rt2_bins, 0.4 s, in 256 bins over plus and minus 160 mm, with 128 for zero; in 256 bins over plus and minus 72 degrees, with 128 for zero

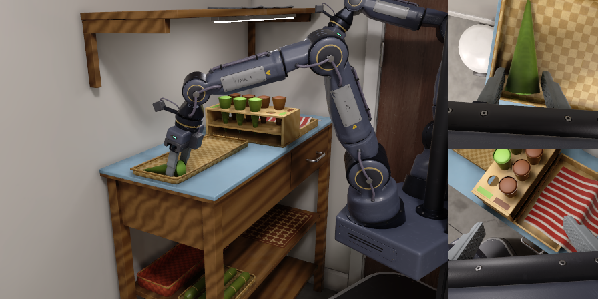R 413 42 251, 29 51 -81, 87 -49 0, 110. L 340 623 28, 28 15 -95, 48 -88 0, 50. Base. Camera -595 1133 412, 78 -55 -30, -59 -81 -2

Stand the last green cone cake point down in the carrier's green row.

0 128 128 128 128 128 128 0 128 128 127 128 128 128 153 128 128 128
